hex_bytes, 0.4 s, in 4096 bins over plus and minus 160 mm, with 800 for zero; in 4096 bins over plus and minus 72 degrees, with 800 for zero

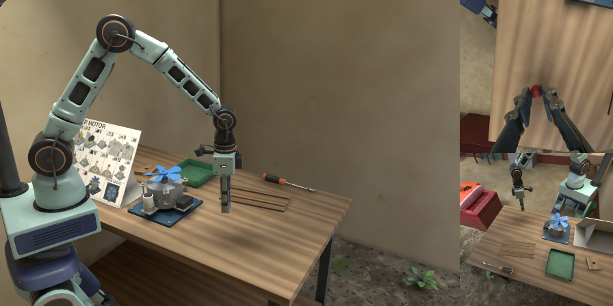R -13 602 1010, 1 100 0, 10 0 100, 21. Base. Camera 742, 0 39 92, 100 0 0

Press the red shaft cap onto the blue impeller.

C1BB1E6B2800800800EDD800800800
